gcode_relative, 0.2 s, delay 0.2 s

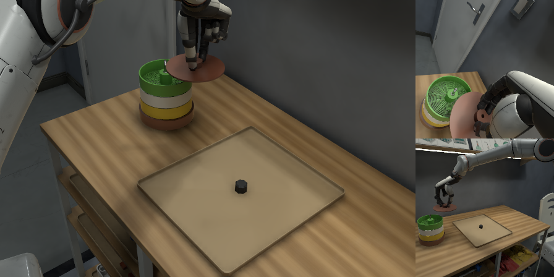R 638 578 964, 1 -1 -100, 62 79 0, 25, tips 22 42 176, 33 88 178, 9 89 178, -14 61 79, -31 59 72. Camera 225 -346 1499, 35 71 -61, 91 -42 3

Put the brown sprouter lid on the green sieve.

G91 G1 X-15.9 Y33.0 Z-5.6 A0.2 B0.5 C-1.8 S10.1
